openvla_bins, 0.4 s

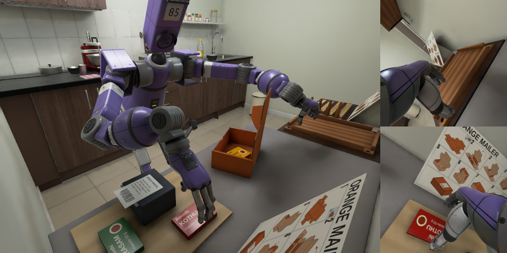R 15 191 508, -2 90 44, 60 36 -71, 91, tips 15 -6 124, 21 100 125, 4 100 125, -13 101 121. L 555 -33 924, 23 72 66, -90 41 -13, 63, tips 15 -8 124, 21 -86 126, 4 -86 125, -12 -86 122. Base. Camera 1238, 0 -90 -43

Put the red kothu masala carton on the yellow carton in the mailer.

130 164 151 129 129 127 243 128 128 128 128 128 128 128 128 128 128 128 128 128 128 128 128 128 128 167 128 128 128 128 128 128 128 128 128 128 128 128 128 128 128
